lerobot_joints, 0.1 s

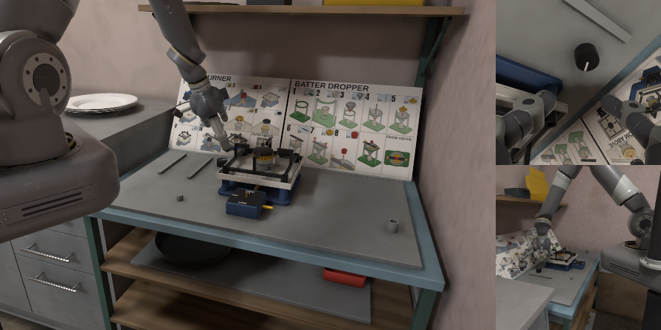R joints -31 35 -2 112 -48 24 2, 600 235 890, 38 -6 -92, 46 88 13, 48, tips 0 -36 176, 30 123 158, 0 35 178, -30 119 162. Torso joints 769. Base. Camera -9 -561 1231, 61 68 -39, 75 -66 2
{"j1.pos": -31.5, "j2.pos": 34.6, "j3.pos": -1.6, "j4.pos": 111.9, "j5.pos": -47.8, "j6.pos": 23.6, "j7.pos": 1.6, "grip.pos": 31, "thumb_x.pos": 0.0, "thumb_y.pos": -36.4, "thumb_z.pos": 175.7, "index_x.pos": 30.3, "index_y.pos": 123.5, "index_z.pos": 158.2, "middle_x.pos": 0.0, "middle_y.pos": 34.8, "middle_z.pos": 178.5, "ring_x.pos": -30.3, "ring_y.pos": 119.5, "ring_z.pos": 161.6, "t1.pos": 769.3, "forward.pos": 0.0, "left.pos": 0.0, "turn_left.pos": 0.0}

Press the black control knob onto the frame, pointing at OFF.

{"j1.pos": -31.1, "j2.pos": 36.8, "j3.pos": 0.3, "j4.pos": 110.5, "j5.pos": -53.1, "j6.pos": 23.4, "j7.pos": -9.1, "grip.pos": 32, "thumb_x.pos": 0.0, "thumb_y.pos": -36.9, "thumb_z.pos": 175.8, "index_x.pos": 30.3, "index_y.pos": 124.7, "index_z.pos": 157.1, "middle_x.pos": 0.0, "middle_y.pos": 34.6, "middle_z.pos": 178.4, "ring_x.pos": -30.3, "ring_y.pos": 124.2, "ring_z.pos": 157.0, "t1.pos": 769.3, "forward.pos": 0.0, "left.pos": 0.0, "turn_left.pos": 0.0}
